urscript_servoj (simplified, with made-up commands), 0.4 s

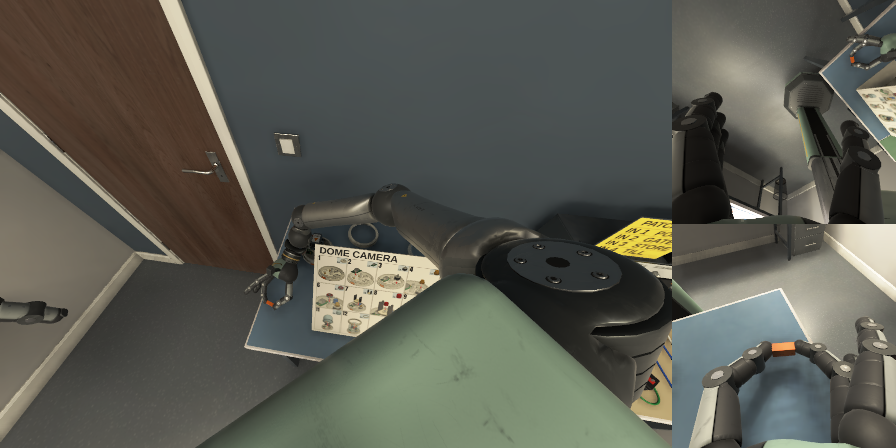R joints 59 23 -95 62 -53 38 97, 447 7 32, -40 72 -57, 86 51 3, 21, tips 0 -21 145, 23 82 144, 0 18 146, -23 78 145. L joints 162 53 -133 128 -84 41 -118, 381 300 467, 0 0 -100, 0 -100 0, 126, tips 0 76 145, 23 -74 147, 0 -74 147, -23 -74 147. Torso joints 859. Base. Camera 119 -39 758, 53 -32 -78, -52 -86 0
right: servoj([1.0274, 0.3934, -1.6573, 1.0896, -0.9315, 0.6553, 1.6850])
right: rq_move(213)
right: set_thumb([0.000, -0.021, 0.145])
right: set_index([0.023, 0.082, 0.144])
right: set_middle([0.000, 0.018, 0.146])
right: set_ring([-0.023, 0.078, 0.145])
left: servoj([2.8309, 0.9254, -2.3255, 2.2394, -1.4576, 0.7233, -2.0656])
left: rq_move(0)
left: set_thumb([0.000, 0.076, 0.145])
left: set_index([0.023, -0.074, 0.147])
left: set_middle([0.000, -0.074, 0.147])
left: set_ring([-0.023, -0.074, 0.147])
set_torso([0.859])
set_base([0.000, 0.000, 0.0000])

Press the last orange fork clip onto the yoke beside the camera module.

right: servoj([1.0161, 0.3782, -1.6680, 1.0549, -0.9207, 0.6611, 1.6650])
right: rq_move(243)
right: set_thumb([0.000, -0.008, 0.140])
right: set_index([0.023, 0.081, 0.144])
right: set_middle([0.000, 0.001, 0.140])
left: servoj([2.8318, 0.9265, -2.3258, 2.2405, -1.4583, 0.7235, -2.0659])
set_base([0.000, 0.000, -0.0004])
